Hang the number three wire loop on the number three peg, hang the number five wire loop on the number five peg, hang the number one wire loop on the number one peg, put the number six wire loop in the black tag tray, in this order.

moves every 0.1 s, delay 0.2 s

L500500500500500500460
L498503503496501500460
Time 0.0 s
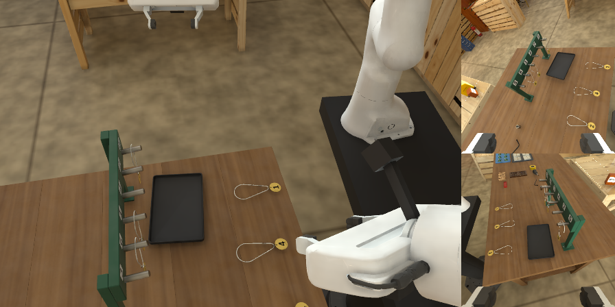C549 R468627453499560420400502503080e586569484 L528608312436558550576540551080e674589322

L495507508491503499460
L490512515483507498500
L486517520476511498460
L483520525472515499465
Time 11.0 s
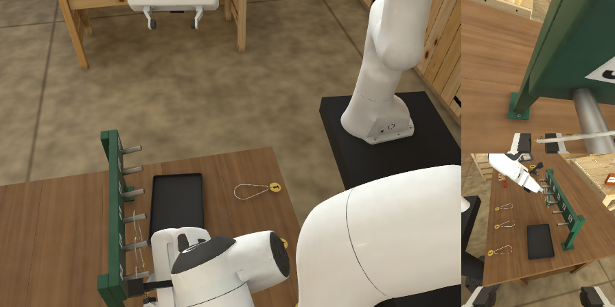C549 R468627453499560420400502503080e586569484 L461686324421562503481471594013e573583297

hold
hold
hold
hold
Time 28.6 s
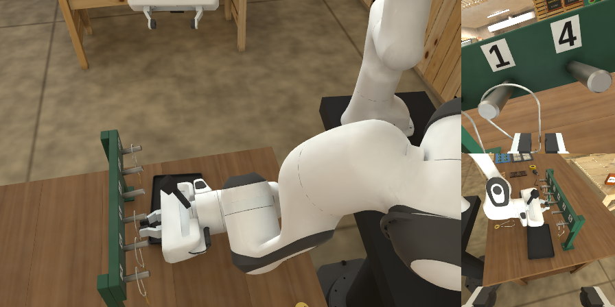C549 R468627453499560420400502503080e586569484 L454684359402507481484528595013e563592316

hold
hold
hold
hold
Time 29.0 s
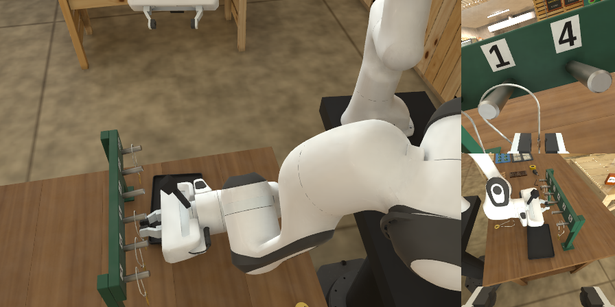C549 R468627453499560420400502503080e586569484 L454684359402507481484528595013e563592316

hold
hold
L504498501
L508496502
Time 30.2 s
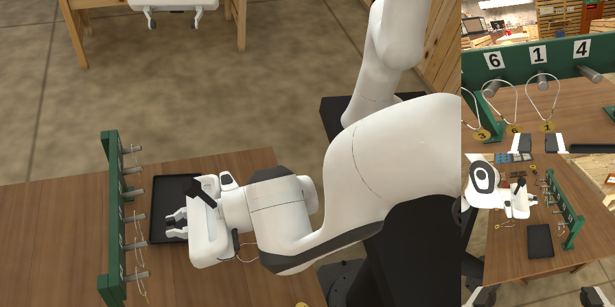C549 R468627453499560420400502503080e585569484 L470677353404524489489502599013e580578311

L506500476520499489500
L503500481513499492500
L501501491506500495500
hold
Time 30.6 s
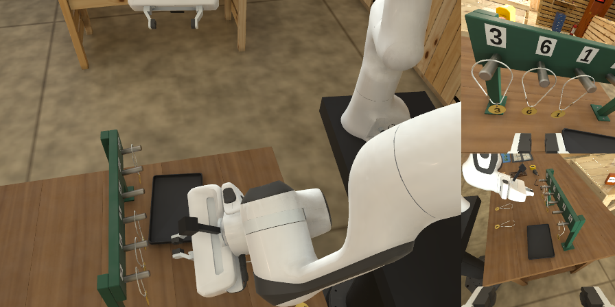C549 R468627453499560420400502503080e586569484 L473677343409541497485474595013e586574307

L499501500500500499500
hold
L499501499
L495502499
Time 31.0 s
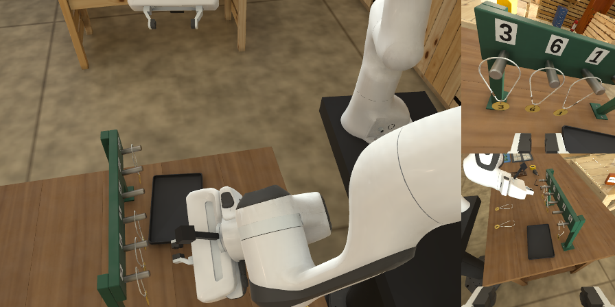C549 R468627453499560420400502503080e586569484 L473677342410543498485472595013e586574306

L488505498
L481510496
L476512495
L475512496
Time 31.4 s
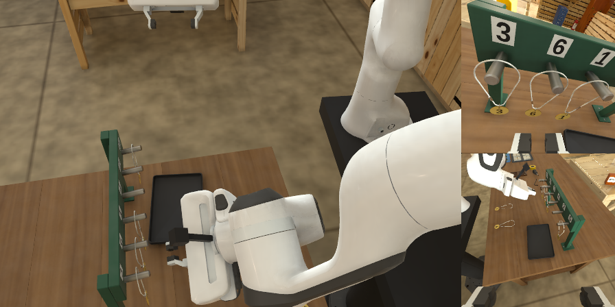C549 R468627453499560420400502503080e586569484 L467680341410543498485473595013e581577305

L477511496501501500500
L482509496
L486507496
L491504499
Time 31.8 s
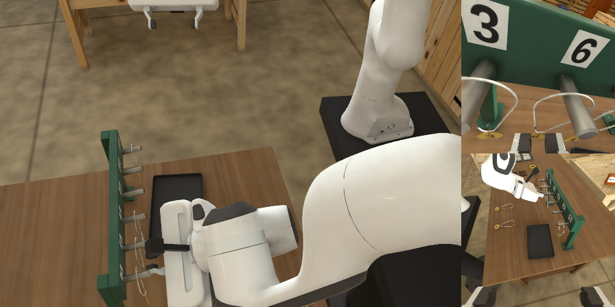C549 R468627453499560420400502503080e586569484 L458685339410543499485472595013e572583303

L495502499
L498501500
L499500500
hold
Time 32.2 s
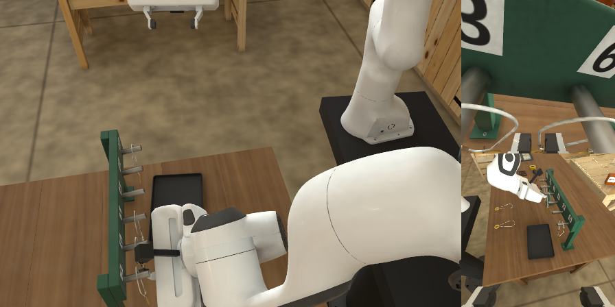C549 R468627453499560420400502503080e586569484 L455686338410543499485472595013e570585302

L500500500500500500487
hold
hold
hold
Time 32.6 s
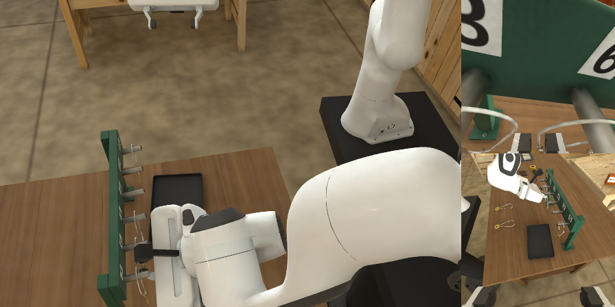C549 R468627453499560420400502503080e586569484 L455686339410543499485472595013e570585302

hold
hold
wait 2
L503498501
L508496501
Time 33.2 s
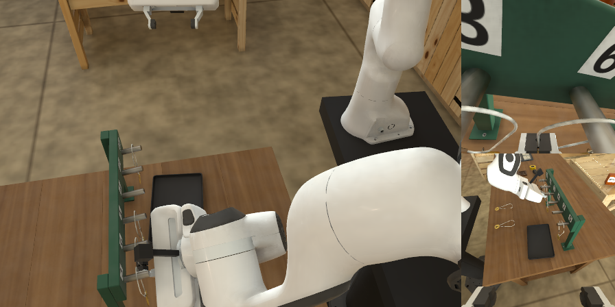C549 R468627453499560420400502503080e586569484 L455686339410543499485472595002e570585302

L515493503
L521491506501499499500
L527490513504499497500
L529493520509498493500
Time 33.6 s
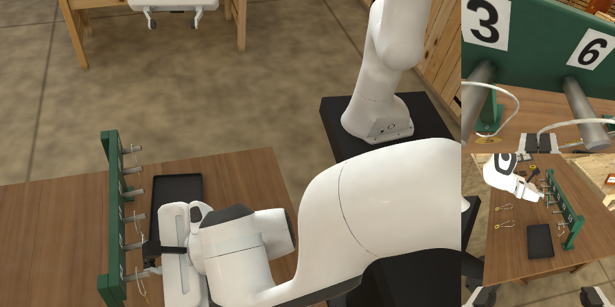C549 R468627453499560420400502503080e586569484 L461683340410543499485471595002e575581304

L527499527515496489500
L524504533521494486500
L519507535524491485500
L513509535526488484500
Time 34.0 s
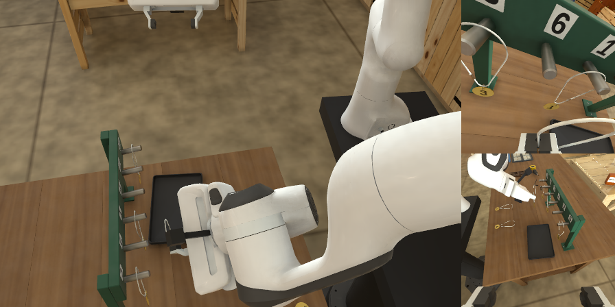C549 R468627453499560420400502503080e585569484 L473682351417556504474454585002e580577306

L509510533527485485500
L506511529527484486500
L504510527526483487500
L501510525524481486500
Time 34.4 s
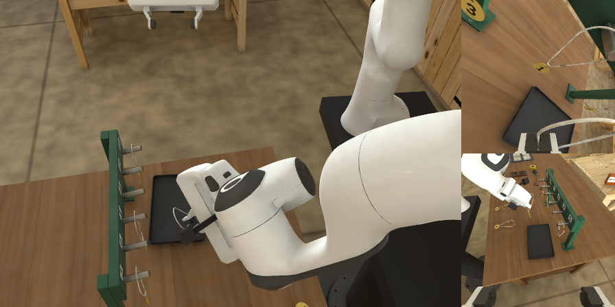C549 R468627453499560420400502503080e586569484 L478686365430570512445436553002e576580306

L500511525523480486500
L499511526523480486500e481515495
L498512525522480485500
L496513525521480484500
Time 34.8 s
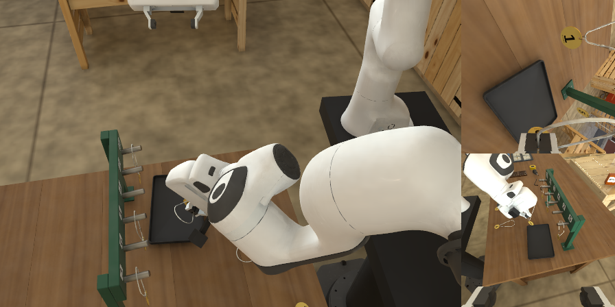C549 R468627453499560420400502503080e586569484 L479691377443580520419441504002e569586305

L494516527520480482500
L491517528519480481500
L488518528517482481500
L487518528514486481500e472539490
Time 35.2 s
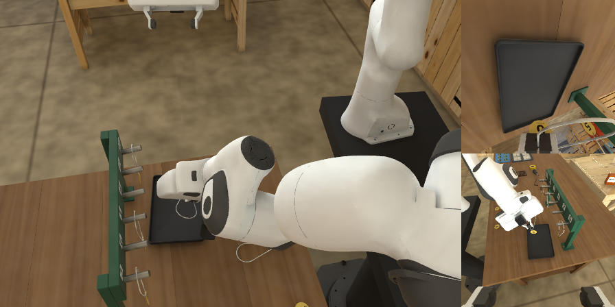C549 R468627453499560420400502503080e586569484 L476697388457586528411467468002e559595303

L488516522511490484500
L490512514508494489500
L495506508504497495500
hold
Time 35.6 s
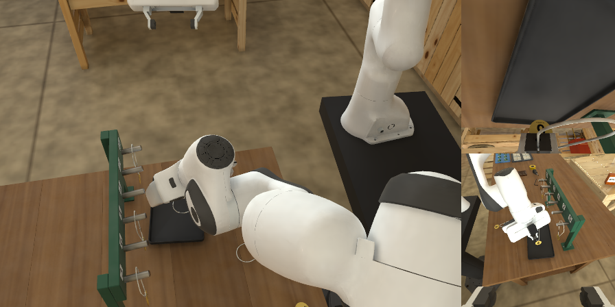C549 R468627453499560420400502503080e586569484 L472704398474589537413495450002e549610300

hold
hold
hold
hold
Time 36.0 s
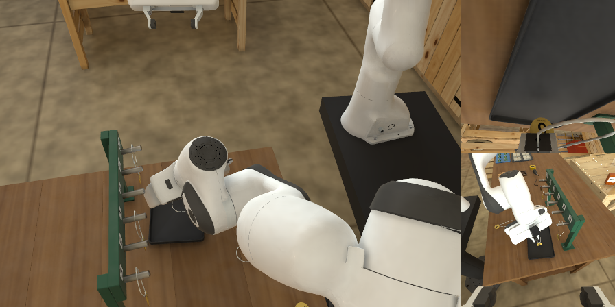C549 R468627453499560420400502503080e586569484 L471705398474589538414497449002e548611300

hold
L500504500
L500507499
L501510497
L502511495
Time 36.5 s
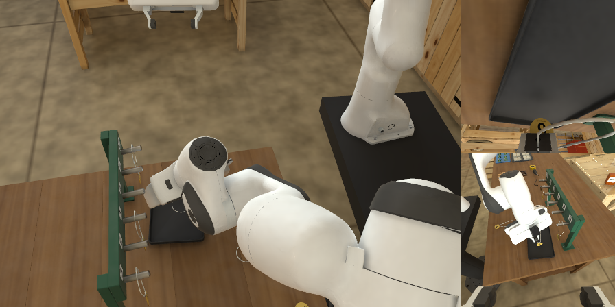C549 R468627453499560420400502503080e586569484 L471706398474589538414497450002e548612300

L503511493
L502509491
L502510490
L502511492
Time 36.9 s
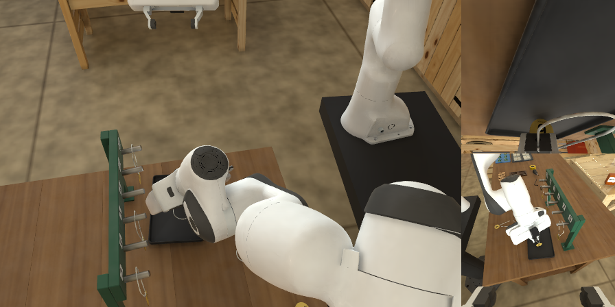C549 R468627453499560420400502503080e586569484 L472710395474589538414496449002e548612299

L501508495
L500504497500500500511
hold
L500501499
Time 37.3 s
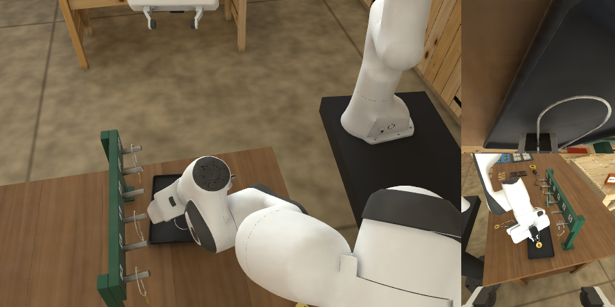C549 R468627453499560420400502503080e586569484 L472713393474589538414497449002e547613298

hold
hold
hold
hold
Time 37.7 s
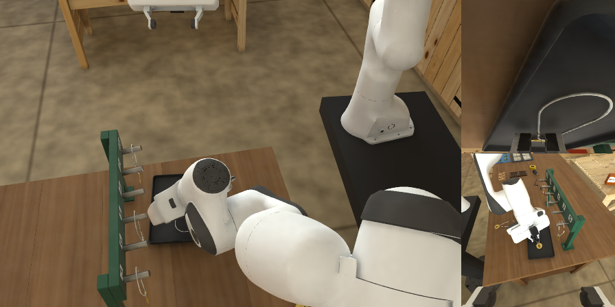C549 R468627453499560420400502503080e586569484 L472713393474589538414497449013e547613298

L501497500
L503492500
L507485499
L513481499500500500540
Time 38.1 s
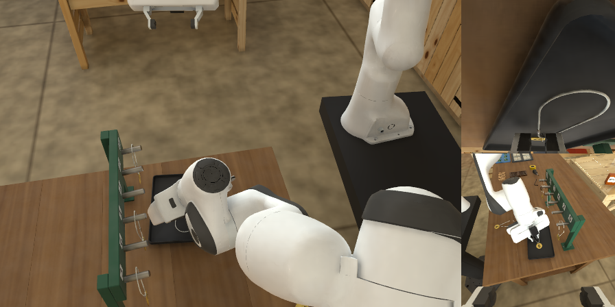C549 R468627453499560420400502503080e586569484 L473711392474589538414497449013e548612298

L519475498500500500540
L524472498499500500540
L525470497499501500540e520474491
L523472498500501500540e519477489
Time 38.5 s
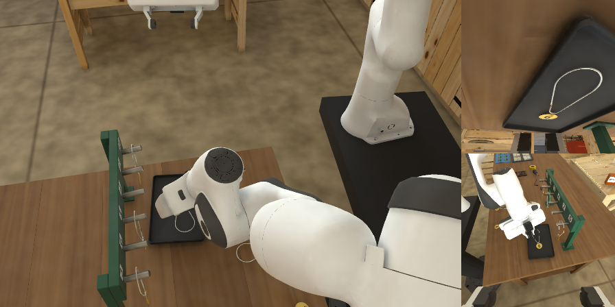C549 R468627453499560420400502503080e585569484 L481702392474589537414496449017e554602296

L518478497500500499540
L513484499500500499523
L507492500
hold
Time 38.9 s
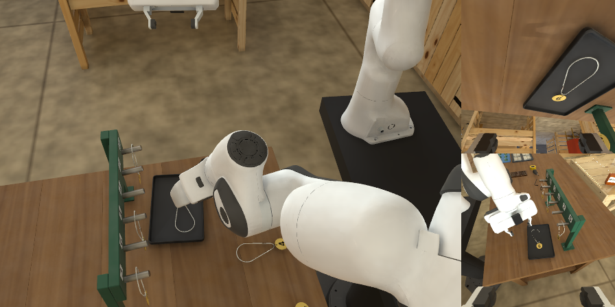C549 R468627453499560420400502503080e586569484 L489692391474589537414496449080e562593293

L500500501
hold
hold
L500500500
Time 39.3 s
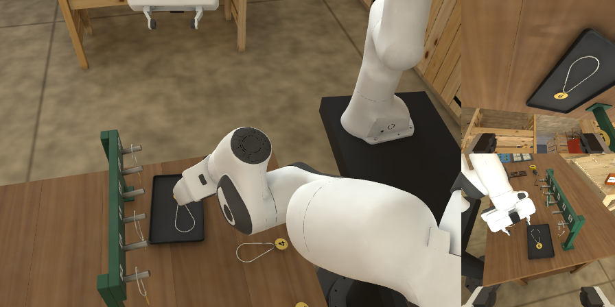C549 R468627453499560420400502503080e586569484 L489691391474589537414496449080e562593293

hold
hold
hold
hold
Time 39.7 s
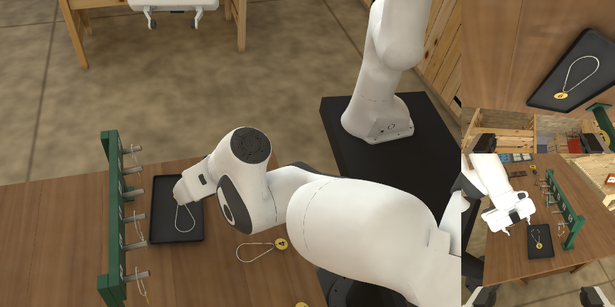C549 R468627453499560420400502503080e586569484 L489691391474589538414496450080e562593293

hold
hold
hold
hold
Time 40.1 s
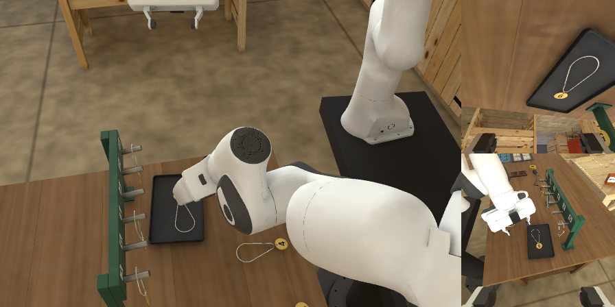C549 R468627453499560420400502503080e586569484 L489691391474589538414496450080e562593293

done
